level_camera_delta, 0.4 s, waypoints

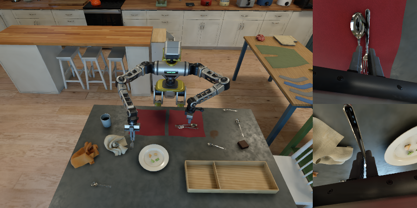R -187 1127 837, -2 91 -42, 100 0 -6, 7. L 264 1131 1012, 3 100 -1, -29 0 -96, 14. Base. Camera 1210, -1 68 73, 100 1 0

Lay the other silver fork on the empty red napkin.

R517474526500507500497 L527474473501551493500 B500500500
